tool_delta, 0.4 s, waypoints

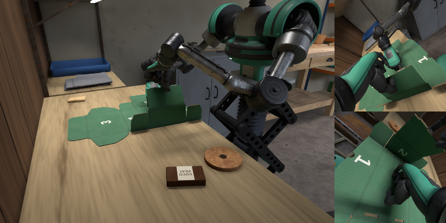R -41 403 915, 0 100 -1, 25 -1 -97, 27, tips 13 18 107, 16 77 107, 6 44 74, -10 40 66, -21 39 60. L -21 266 832, -4 99 10, 40 11 -91, 28, tips 16 -17 107, 16 -76 107, 6 -44 74, -10 -40 66, -21 -39 60. Base. Camera 1241, 0 40 92, 100 1 0

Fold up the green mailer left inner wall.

R502500511500501500504t504498502i499504502m500500500r500500499l501500499 L497539468501500500499t501500500i499500500m500500500l501500499 B500500500
